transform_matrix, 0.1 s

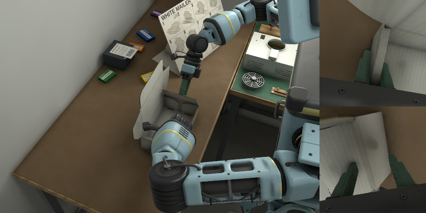R 448 -130 91, 1 61 -80, 2 -80 -61, 54. L 479 122 23, 47 1 -88, 2 -100 0, 9. Base. Camera 212 701 1015, 24 -60 -76, -92 -39 1
right matrix: 1.000 0.020 0.005 0.448 0.012 -0.796 0.606 -0.130 0.016 -0.605 -0.796 0.091; gripper: 0.054
left matrix: 0.882 0.024 0.471 0.479 0.021 -1.000 0.011 0.122 0.471 0.000 -0.882 0.023; gripper: 0.009
base: 0.000 0.000 0.000

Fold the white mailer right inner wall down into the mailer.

right matrix: 0.997 0.023 0.072 0.454 -0.018 -0.848 0.530 -0.099 0.073 -0.530 -0.845 0.089; gripper: 0.055
left matrix: 0.881 0.029 0.473 0.479 0.026 -1.000 0.012 0.124 0.473 0.001 -0.881 0.008; gripper: 0.008
